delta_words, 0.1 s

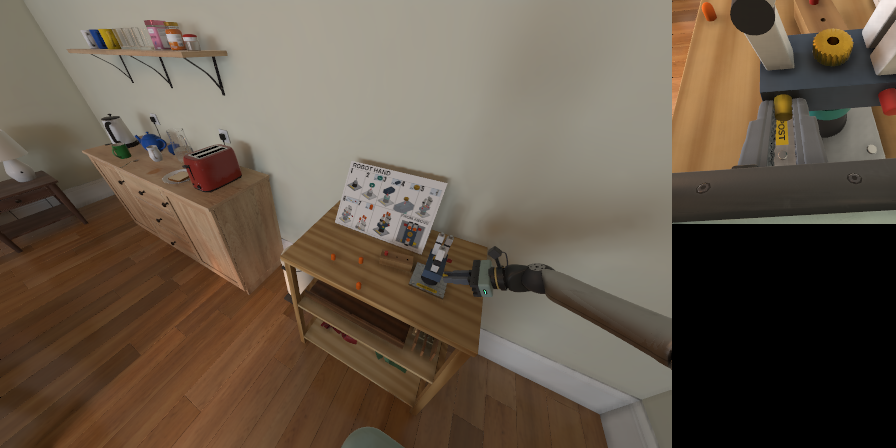R 365 592 460, -73 53 43, 51 0 86, 13. Base. Camera 1486, 0 63 78, 100 0 0

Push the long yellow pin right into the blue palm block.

R left 2 away 1 tipaway 0 close 13 B500500500
